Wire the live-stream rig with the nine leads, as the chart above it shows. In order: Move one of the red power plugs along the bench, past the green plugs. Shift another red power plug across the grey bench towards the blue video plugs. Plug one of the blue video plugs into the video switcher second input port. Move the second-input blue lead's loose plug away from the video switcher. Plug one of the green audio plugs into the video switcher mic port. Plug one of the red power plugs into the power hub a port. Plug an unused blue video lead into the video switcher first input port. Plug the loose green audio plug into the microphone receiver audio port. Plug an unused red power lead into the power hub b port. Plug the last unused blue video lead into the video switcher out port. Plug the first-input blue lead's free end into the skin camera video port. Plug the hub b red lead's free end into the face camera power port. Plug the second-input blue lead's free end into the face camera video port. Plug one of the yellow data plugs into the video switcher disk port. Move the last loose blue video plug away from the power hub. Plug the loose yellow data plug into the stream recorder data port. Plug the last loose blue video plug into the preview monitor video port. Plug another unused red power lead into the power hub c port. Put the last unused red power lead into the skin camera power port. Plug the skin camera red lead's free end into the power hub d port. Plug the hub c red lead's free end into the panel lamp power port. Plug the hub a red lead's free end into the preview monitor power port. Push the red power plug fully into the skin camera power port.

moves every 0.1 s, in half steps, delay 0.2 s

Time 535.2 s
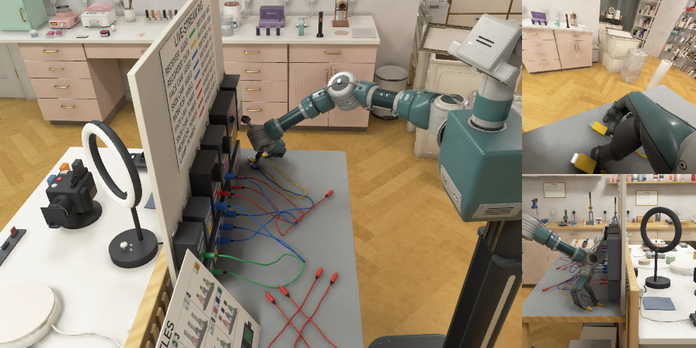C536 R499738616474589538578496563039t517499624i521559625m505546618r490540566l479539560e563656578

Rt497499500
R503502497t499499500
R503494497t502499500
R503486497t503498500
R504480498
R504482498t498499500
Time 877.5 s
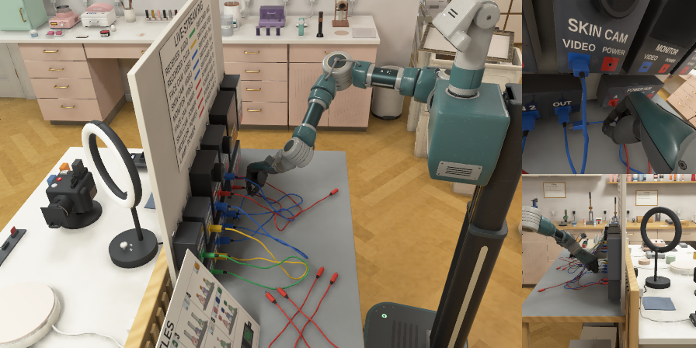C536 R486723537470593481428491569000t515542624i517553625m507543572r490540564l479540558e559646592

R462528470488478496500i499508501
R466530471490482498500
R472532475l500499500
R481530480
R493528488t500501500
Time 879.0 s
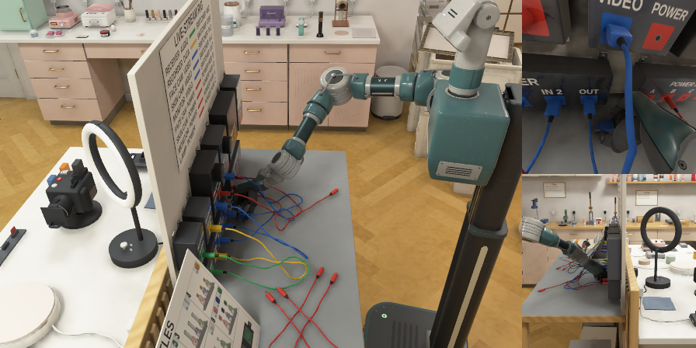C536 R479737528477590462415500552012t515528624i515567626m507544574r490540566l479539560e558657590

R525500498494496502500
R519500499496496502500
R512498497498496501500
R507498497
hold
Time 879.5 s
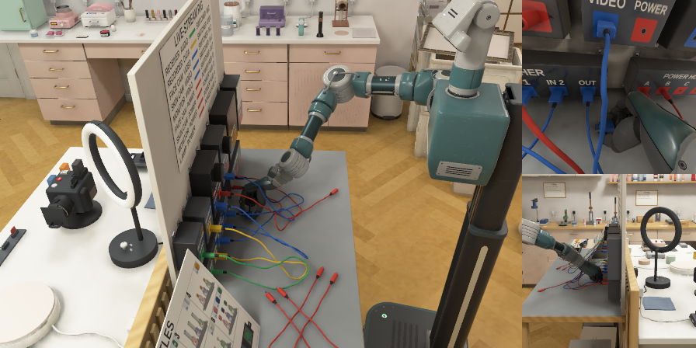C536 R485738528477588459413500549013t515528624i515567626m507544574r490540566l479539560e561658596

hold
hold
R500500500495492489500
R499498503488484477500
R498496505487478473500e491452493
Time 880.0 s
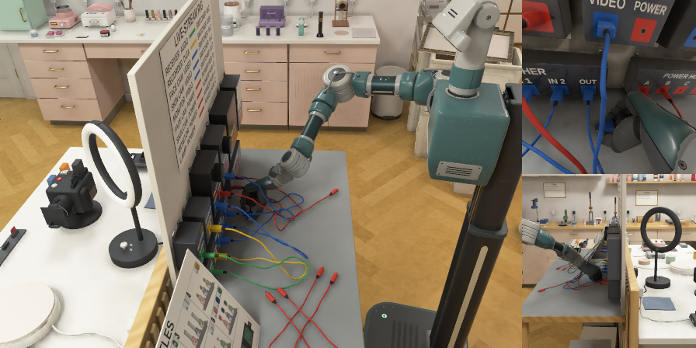C536 R486737528477588458413500548013t515528624i515567626m507544574r490540566l479539560e562658596

R501496502489476474500
R502498499494484485500
R501498497i499499499
R503500497499500498500
hold
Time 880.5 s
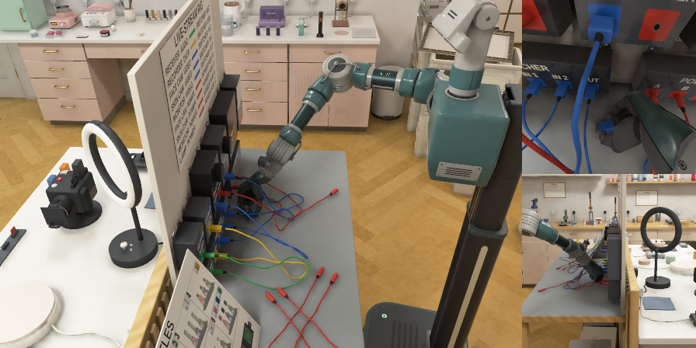C536 R486737528502586448408521532012t515528624i515567626m507544574r490540566l479539560e560649595

Ri500501500
R501498497
Rt500505500i500497500
R499500498
Ri500496500
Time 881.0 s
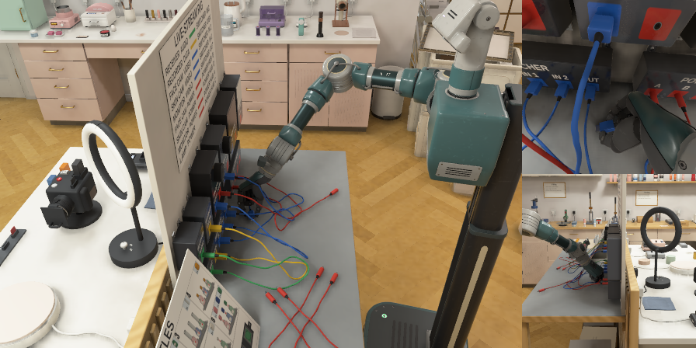C536 R486737528502586448408522532012t515528624i515567625m507544574r490540566l479539560e560649595

R501502497502500499500i501497499
Rt500507498i501493498m500500498r500501498l500501498
R501500497504500498500t501509497i502491497m500500497r500500497l501500497
R504500498506502504500i501492498m500500497
R507502497511506517500t501510497i501491498m500500497r500500497l501501497
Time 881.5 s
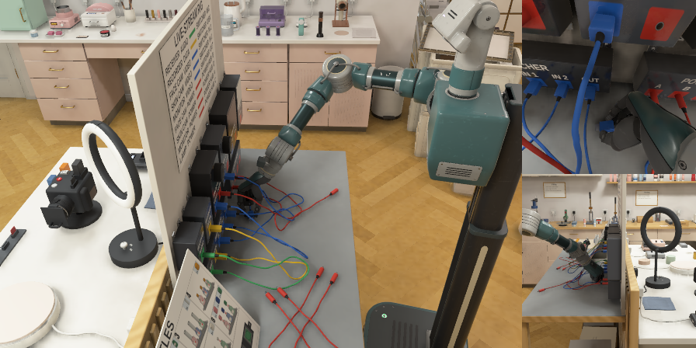C536 R486737528503586449408522533008t515530625i515564625m507544573r490541565l479539558e560649595

R510504494513508527500i501491498m500500497r500500497l501500497
R510502492515510531500t501509498m500500497
R508502492513510525500t501510497i502490497m500500497r500500497l500500498
R505500491509508516500i501490497m500500497l500500498
R502500495505506507500m500500497r500501497
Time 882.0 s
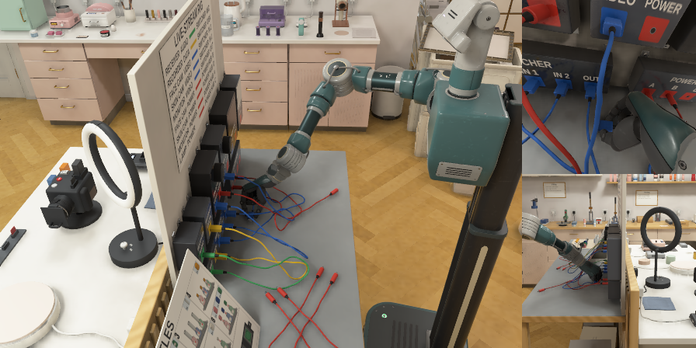C536 R486738528486590458408504539006t515532624i516563625m507544569r491540561l480539554e561653596

Rm500500497l500501498
hold
Rm500501498r499501499
hold
R501502497t500509498i501491498r499501499l500501499
R501504497
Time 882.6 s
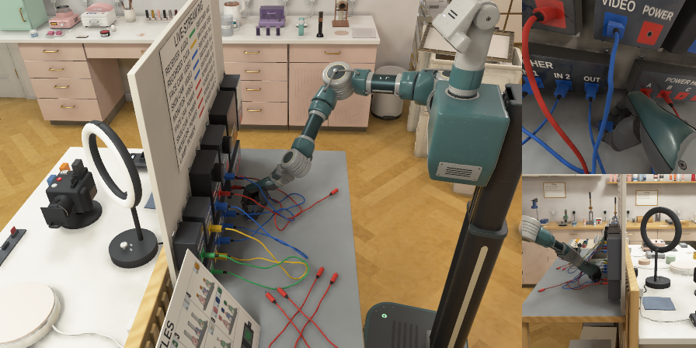C536 R487738528478590462410496543006t515532624i515563625m507544564r491541557l479540552e561655595

R501506497t500508498i501492498m500500499r500502499
hold
hold
Rt501510497i502490497l500500501
R501504497t501517494i503483494m500500501r500500501
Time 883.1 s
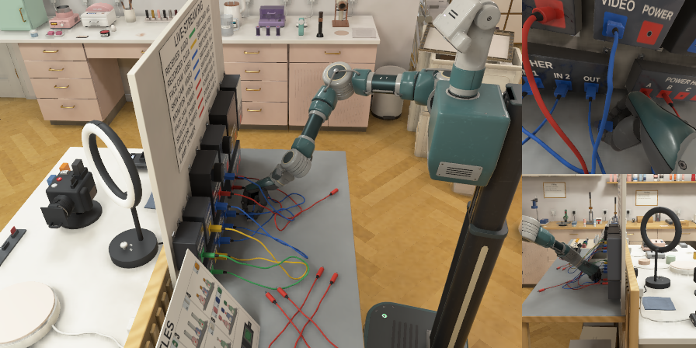C536 R487738528478590462410496543007t515532624i515563625m507545563r490543556l478541551e561656595

R502500499t502522492i504479492
R503494503
R506482510500510500500t501523492i503478492r500500499
R511470517498518496500t502522492m500500499l500500499
R514466518498520494500i503478491
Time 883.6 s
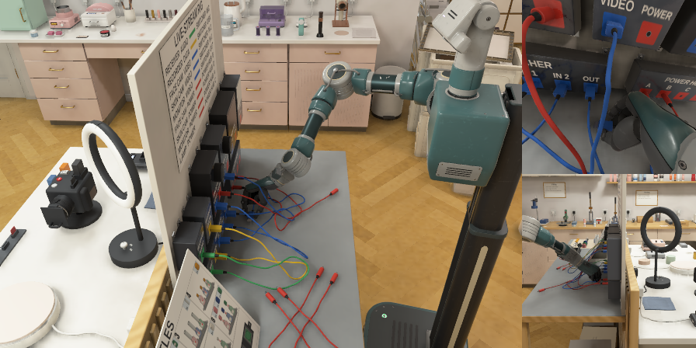C536 R487737528478590462410496543006t515533624i517562625m507545563r490543557l478541552e561655596

R510470520498518496500
R506482510
hold
hold
hold
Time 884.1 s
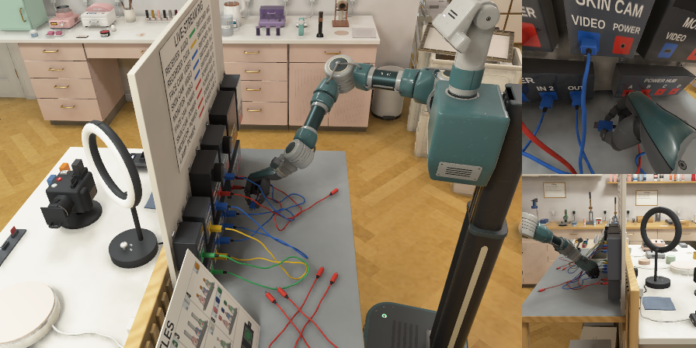C536 R489731533476590464417500555006t515533624i517562625m507545562r490543556l478541551e562651599

R504490505500510500500
R506480510500520500500
R510468518500528500500
R513464521500532500500
R512460523500536500500
R512458523500538500500
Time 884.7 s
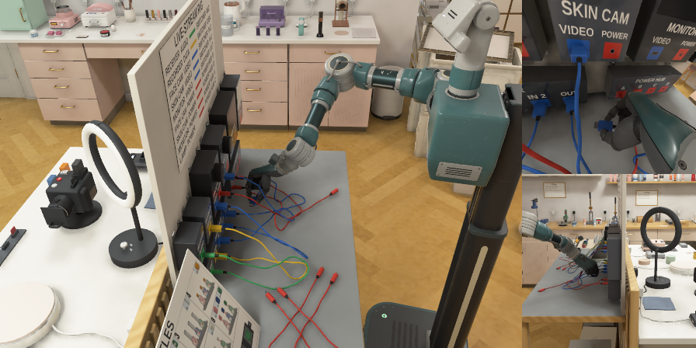C536 R489727536472590467424500565006t515533624i517562625m507545562r490543556l478541551e562649599

R510456524502540499500t504523491
R513460525502540499500
R512466523500538500500
R512476523500538500500
R512486523502540499500
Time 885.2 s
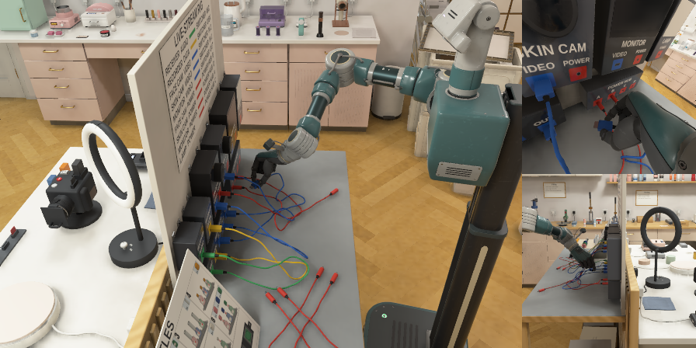C536 R492716543462590479451500587006t516533624i517562625m507545562r490543556l478541551e562645598

R512494523502540499500
R512498523500538500500
R512498523500538500500
R512498523500540500500
R512498523502540499500
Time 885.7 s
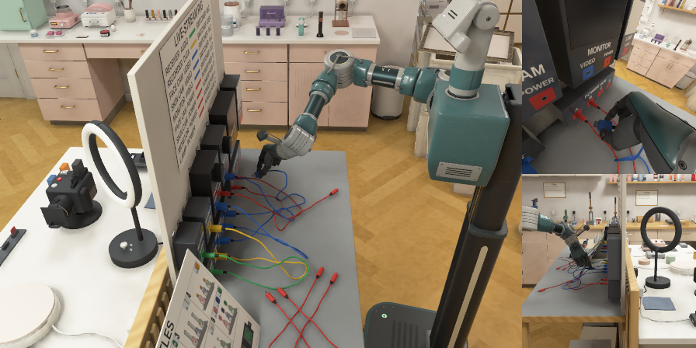C536 R494713550457590492482500598005t516533624i517562625m507545562r490543556l478541551e560645595

R512498523502538499500
R512496523500538500500
R512496523501538502500e491500484
R510498524502540499500
R509498522502540499500
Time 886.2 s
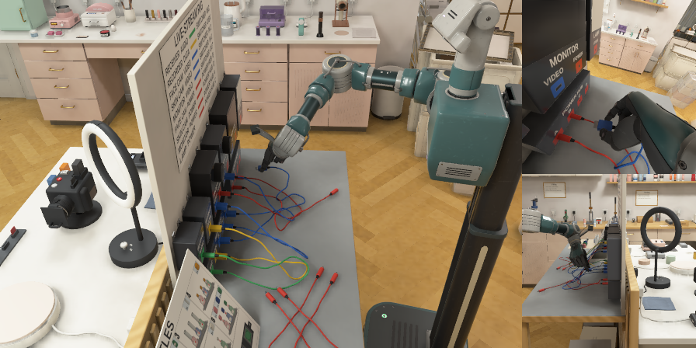C536 R497712558458590508517500598005t517533624i517562625m507545562r490543556l478541551e559648592

R513500521499538498500
R517502521499538498500
R519506520498538496500
R520508518496538495500
R522510517495538493500
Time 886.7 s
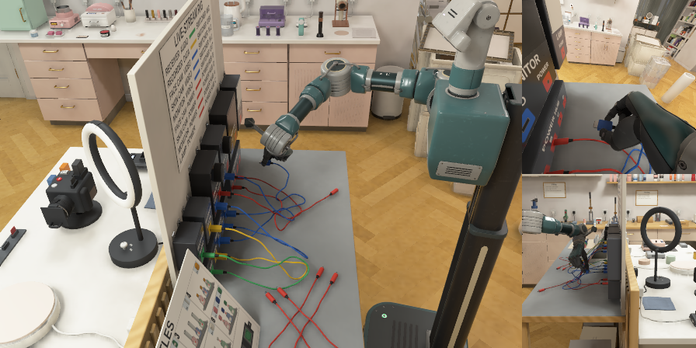C536 R500712566464591523554500584005t517533624i517562625m507545562r490543556l478541551e557650589

R523510519496538495500
R520510518494538496500
R523510519494538496500
R523510519494538496500
R523508519494538496500
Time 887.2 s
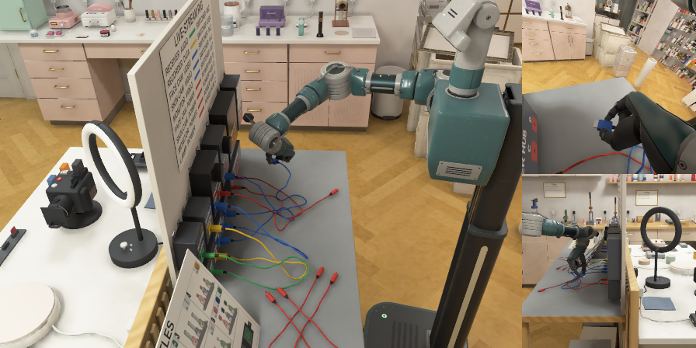C536 R506715571478593529580500560005t517533624i517562625m507545562r490543556l478541551e557652589

R523508519492538497500
R523510519492538497500
R523510519493538499500e499456503
R523510519493538499500e500454504
R522506517494538500500
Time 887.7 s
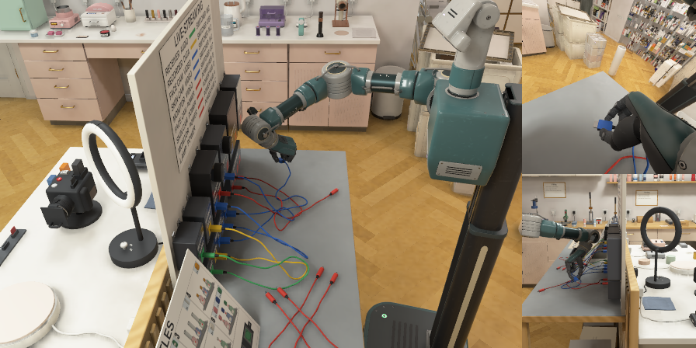C536 R511718576491595529595500531005t517533624i517562625m507545562r490543556l478541551e559653593

R525514509496538500500e508504518
R525512503498538501500e506504515
R524512496498538501500e507510517
R527514493500538500500
R526512494500538500500
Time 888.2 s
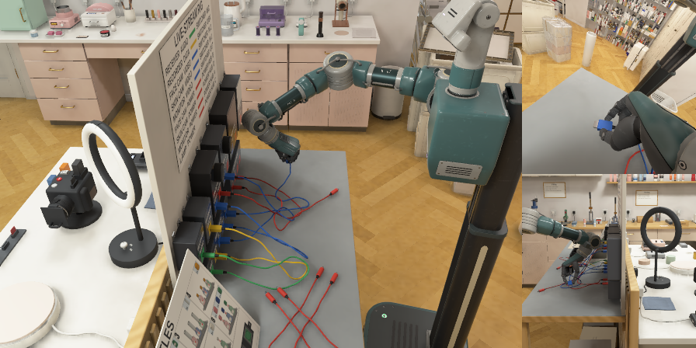C536 R518722581501597525600500493005t517533624i517562625m507545562r490543556l478541551e561647596

R526512494500540500500
R526514494500540500500
R527514493500538500500
R525514492500538500500
R523512493502538499500
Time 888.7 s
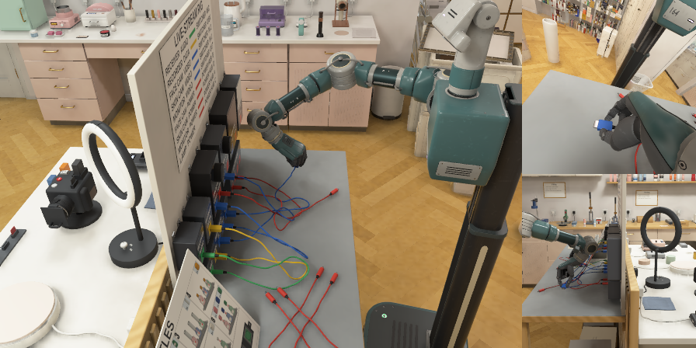C536 R524725580510597523592500461005t517533624i517562625m507545562r490543556l478541551e565650603

R518512490507538495500
R512510486510536492500
R508510484511536489500
R506510484509536490500
R507510486508534488500
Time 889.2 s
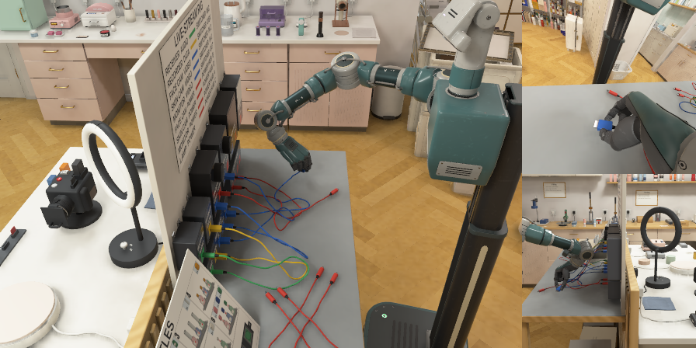C536 R530729578521595521571500429005t517533624i517562625m507545562r490543556l478541551e569653609

R508510488508534488500
R507508486508532488500
R504508490506528489500
R505506491505522491500
R506504493504516494500
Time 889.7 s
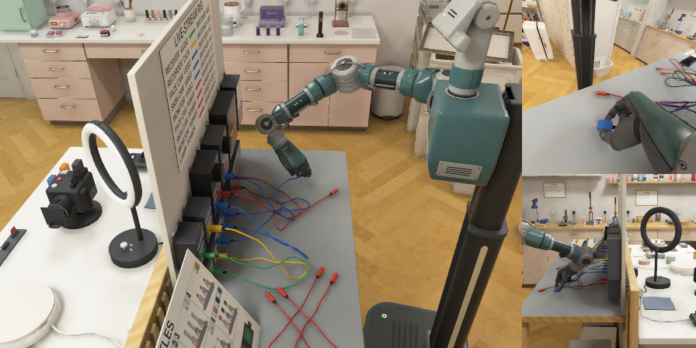C536 R532732574538590519545500411005t517533624i517562625m507545562r490543556l478541551e570656609

R503502497501510497500
R501500497
hold
hold
hold
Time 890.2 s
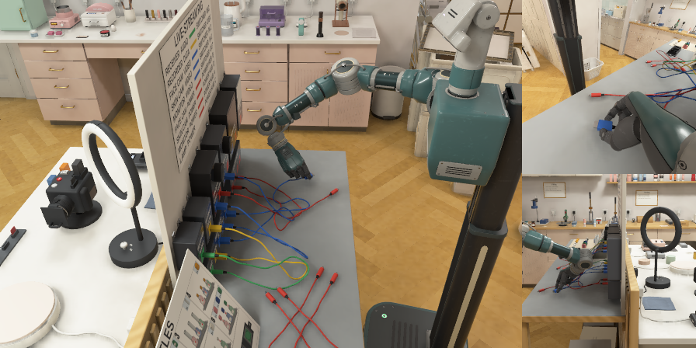C536 R533733573545588516533500405005t517533624i517562625m507545562r490543556l478541551e570658609

R501512497503498497500
R501524497503494492500
R502526495503494492500
R502520495504496494500
R501510497503496497500
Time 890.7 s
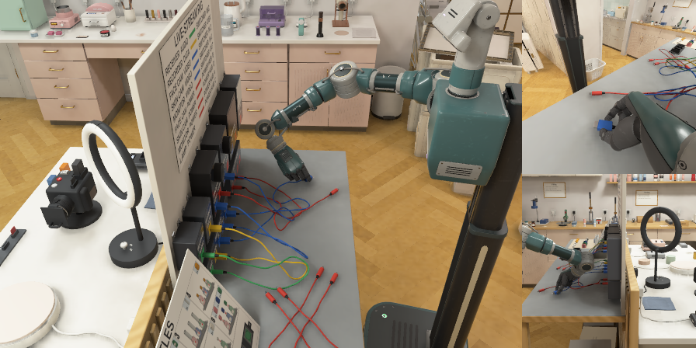C536 R533736573548586518535500406005t517533624i517562625m507545562r490543556l478541551e568660607

hold
R501498497500500500500
Rt501522491
Rt501517494i502483494
Rt500506498i500494498
Rt500499500i500501500
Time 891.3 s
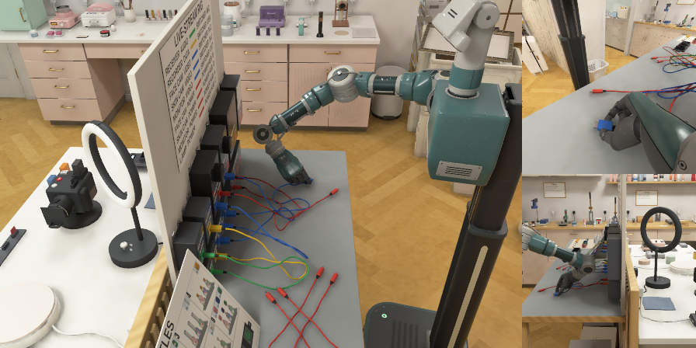C536 R533738573549585520536500407005t517533624i517562625m507545562r490543556l478541551e567662604

R504500498i500501500
Rt501498500i501502500
Rt500498500i500502500
hold
Rt500498500m500500501r500500501l500500501
